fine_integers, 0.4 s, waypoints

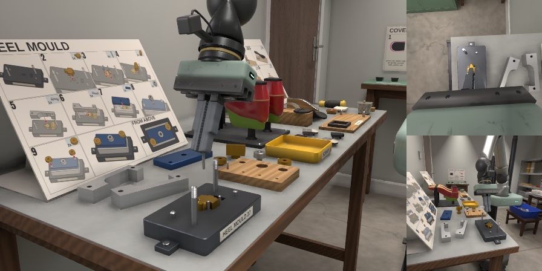R 472 -323 915, 42 2 -91, 4 -100 0, 3. Camera 919 -36 1060, -82 -52 -24, -54 84 -1
47166,-32339,91527,-30545,-582,-6789,256

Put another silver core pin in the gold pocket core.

49282,-32145,87662,-30570,-560,-6890,0
